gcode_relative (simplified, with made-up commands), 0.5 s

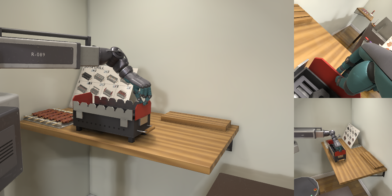R 468 -485 167, 4 -10 -99, -24 -97 9, 0, tips 16 41 122, 23 57 122, 7 54 122, -8 29 64, -17 31 56. Base. Camera -700 -584 427, 98 7 -20, 8 -100 3

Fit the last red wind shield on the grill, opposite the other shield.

G91 G1 X0.2 Y0.7 Z0.1 A0.0 B0.0 C0.0 S6.1
M100 (thumb) 0.1 -14.9 4.5
M100 (index) 0.6 6.2 2.1
M100 (middle) 0.8 12.0 4.4
M100 (ring) 0.7 -0.4 1.7
M100 (little) -0.1 0.0 -0.4
